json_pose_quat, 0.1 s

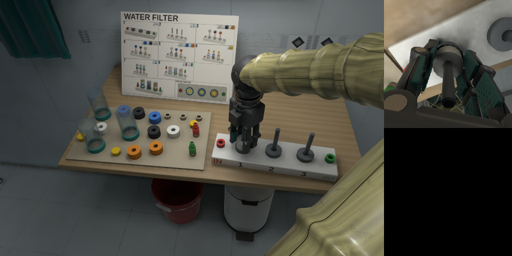R 737 -216 72, -1 0 -100, -53 -85 0, 39. Base. Camera 159 -322 722, 63 29 -72, 36 -93 -6
{"arm": {"position": [0.737, -0.216, 0.072], "rotation": [0.001, 0.962, -0.274, -0.003], "gripper": 0.039}, "base": [0.000, 0.000, 0.000]}

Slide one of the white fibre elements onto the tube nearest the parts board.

{"arm": {"position": [0.737, -0.216, 0.071], "gripper": 0.036}}
